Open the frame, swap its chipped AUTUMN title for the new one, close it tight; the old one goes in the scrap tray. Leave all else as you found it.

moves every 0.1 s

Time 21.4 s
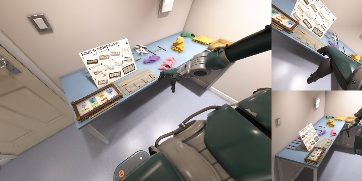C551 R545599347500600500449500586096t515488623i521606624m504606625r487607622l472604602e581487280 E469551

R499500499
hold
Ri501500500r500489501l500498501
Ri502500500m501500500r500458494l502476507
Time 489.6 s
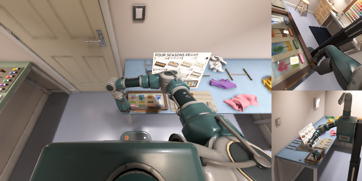C562 R482661303500600500557500418015t515532624i524562625m506562625r490540566l478539559e540590312 E500562

hold
R497501499
R495501499t498499501
hold
hold
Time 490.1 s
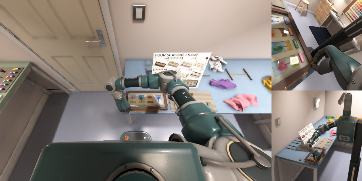C562 R481661304500600500557500418013t516534624i524562625m506562625r490540566l478539559e539590312 E500562

Rt497497501
R498501499t497496501
hold
Rt497495500
hold
Rt497495500
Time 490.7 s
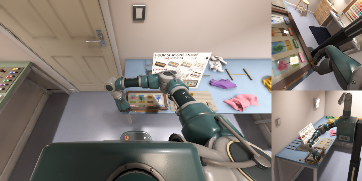C562 R481662304500600500557500418017t514530625i524562625m506562625r490540566l478539559e539590312 E500562

hold
R499502499
R499503499t501502500
Rt502503500
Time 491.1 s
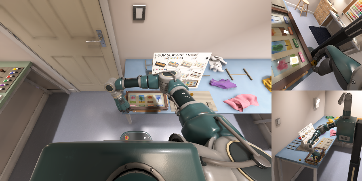C562 R481662304500600500557500418018t513529625i524562626m506562625r490540566l478539559e539591312 E500562

Rt503504500
R500501499
Rm501500500
Rt503504499
Rt503505499
Rm500499500
Rt503506499
hold
Ri500499499
Rt503507498
hold
Rm499499499
R502499499i499498500
R504498499t503507499
R504498499
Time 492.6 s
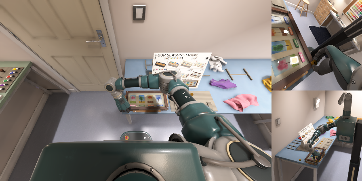C562 R482662304500600500557500418015t516531624i523561625m506562625r490540566l478539559e540590312 E500562

Rt502506499
Ri500501500
hold
Rt501503499
Rt500502499
Rt500502500m501500501
R501502499t500501500
Rt500501500
R500503499t499500500
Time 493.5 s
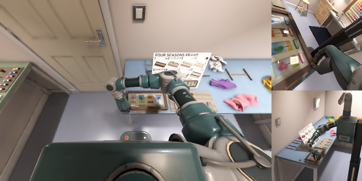C562 R482662304500600500557501418012t516534624i523562625m507562626r490540566l478539559e540590313 E500562

hold
R500502499t500499500
hold
R500501499t500498501
hold
Rt500498501
Rt500497501
R499501499
Rt500496501
hold
Rt499496501
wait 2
R498501500t499495500
R496501500
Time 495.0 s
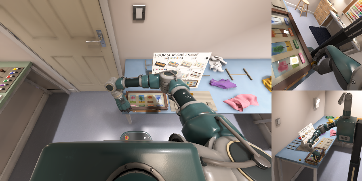C562 R482661304500600500557500418015t515532624i523562625m507562626r490540566l478539559e540590313 E500562

R496501500
hold
Rt500502500
Rt500503500m499500499
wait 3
R499501499
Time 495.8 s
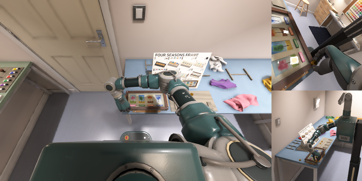C562 R481662304500600500557500418016t515531624i523562625m506562625r490540566l478539559e539590312 E500562

R499503499t500501500
R500504499
Rm501500501
hold
R499501499i501500501
hold
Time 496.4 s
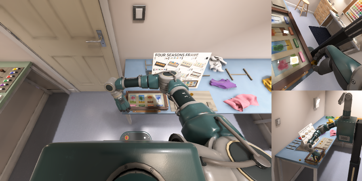C562 R481662304500600500557500418017t515531625i524563626m507563626r490540566l478539559e539591312 E500562

Rt501502500m500499500
Rm500498500
hold
R500501499i500499499
Rt500502499i499499499m499498499
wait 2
Rm500498499
hold
R500500498
R500499496
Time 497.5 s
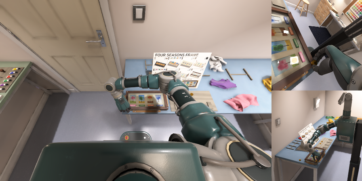C562 R481662304500600500557500418016t515531624i523562625m506562625r490540566l478539559e539591312 E500562

R500499495t500503500
hold
Rm500501500
Rt499505499
hold
Rt499506498
Rt498506498
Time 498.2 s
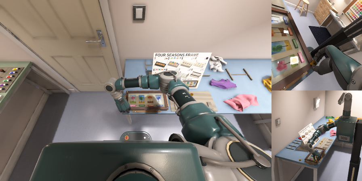C562 R481662303500600500557500418017t516530625i523562625m506562625r490540566l478539559e540591312 E500562

R500501498
R500502498t499505499
hold
R500503498
Rt499503500
R500502498t500502500
hold
R500501498
Rt500501500
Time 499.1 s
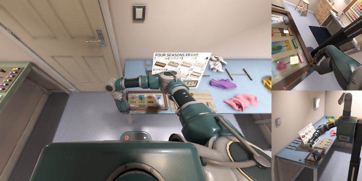C562 R481661303500600500557500418014t515532624i523562625m506562625r490540566l478539559e540591312 E500562

hold
Rt500501500
hold
Rt500500499
hold
hold
Rt500500501
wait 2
R501502499
hold
R501502500
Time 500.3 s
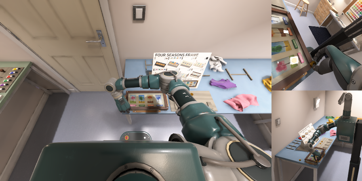C562 R482661303500600500557500418015t514532625i523562625m506562625r490540566l478539559e540591312 E500562

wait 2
R500502499t502499499
hold
Rt502499500
hold
R500503499t503500501
hold
R500502499
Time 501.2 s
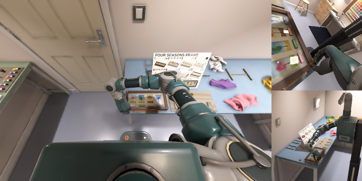C562 R482661303499600500557501418015t515532624i523562625m506562625r490540566l478539559e540591312 E500562

R501501500
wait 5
R500501499
hold
Rt503500500
hold
hold
R499501500
R497501501
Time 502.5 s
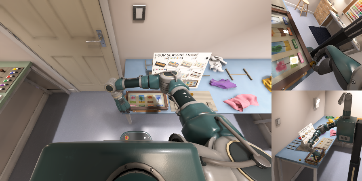C562 R481661303500600500557500418015t516532624i523562625m506562625r490540566l478539559e540591312 E500562

hold
Rt502498501
Rt501497501
hold
Rt500497501
Rt500496501
hold
R499502500
Rt499496501
Rt499495501
R500503500
Rt499494501
R499501500
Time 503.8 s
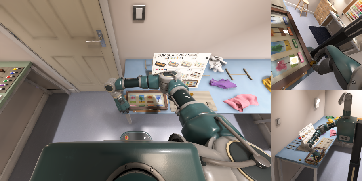C562 R481661303500600500557500418014t516533624i523562625m506562625r490540566l478539559e539591312 E500562

Rt499494501
hold
Rt498493501
Rt498493502
R499500499
hold
R499501500
hold
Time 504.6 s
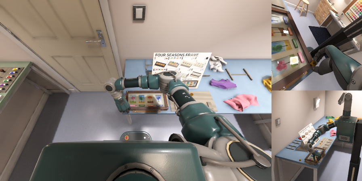C562 R481662303500600500557500418020t514526626i523562625m506562625r490540566l478539559e539591312 E500562

Rt501504499
hold
R499500499t501505498
Rt501504499
R500501499t501504499
hold
R500502499t501503499
Rt501504499
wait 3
Rt501504500
hold
hold
Rt501504499i501500500
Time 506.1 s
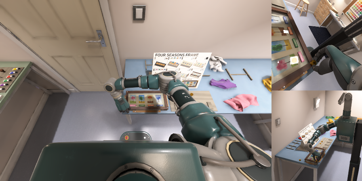C562 R481662303500600500557500418016t515531625i524562625m506562625r490540566l478539559e539591312 E500562

R501501499
R502500501t501504499
R503499504
Rt502504499i499500500
R501500501
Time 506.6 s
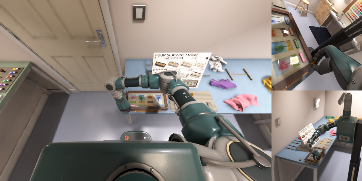C562 R482661304500600500557500418013t515534624i524562625m506562625r490540566l478539559e540591312 E500562

Rt501501500m500500501
hold
Rt500499501
hold
Rt500498500
Rt500498500
R499502499t500497500
Rm501500500
R499503499t499499500
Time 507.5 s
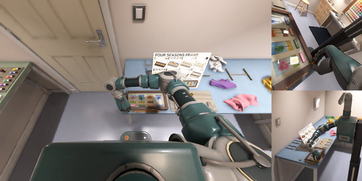C562 R482662305500600500557500418015t516532624i523562625m506562625r490540566l478539559e540591312 E500562

R499502500
R500501500m500501501
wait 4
R499500500
hold
Rm500501501
R500501499
hold
hold
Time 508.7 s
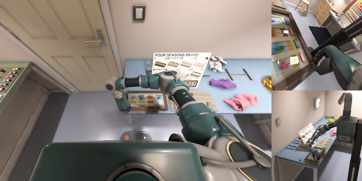C562 R482661305500600500557500418015t515531624i523562625m506562625r490540566l478539559e540591312 E500562

R501501497
R502501495
hold
Rm500499499
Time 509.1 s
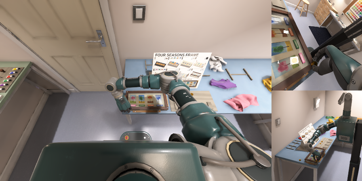C562 R482662304500600500557500418018t515530625i523562625m506563626r490540566l478539559e541591312 E500562

hold
Rt501503500
hold
hold
Rt500504499
R500502499
Rt500505499
R500503498
R500502498
hold
R500501498t500505499
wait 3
R500501498
Rt500506498
hold
hold
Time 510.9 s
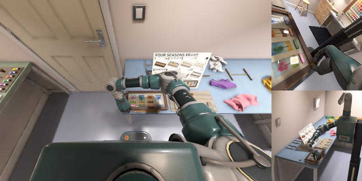C562 R482662303500600500557500418015t515532624i523562625m506562625r490540566l478539559e541591312 E500562

R497500499
R494500500
R494500500t499503500
hold
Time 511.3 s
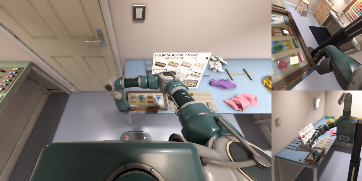C562 R481661304500600500557500418010t516537623i523562625m506562625r490540566l478539559e539591312 E500562

Rt498498501
Rt498497501
Rt498496501
Rt498495501
Rt498494501
Rt499494501
R499502499t499495501
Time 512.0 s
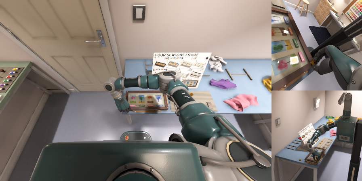C562 R481662304500600500557500418015t514532624i523562625m506562625r490540566l478539559e539591312 E500562

R499502499t500498500
R500503499t501501500
R500502500
R499501500m500501501
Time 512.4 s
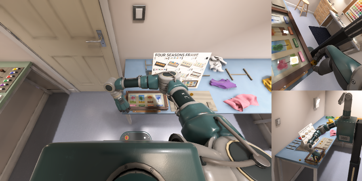C562 R481662304500600500557500418017t514530625i523562625m506562625r490540566l478539559e539591312 E500562

hold
Rt502502500
Ri501500500
R500500499
hold
R500501500
Rt501502499i499499500
Rm500499499
Rt501502499
Ri500499500
hold
R501500499t500502500m500499500
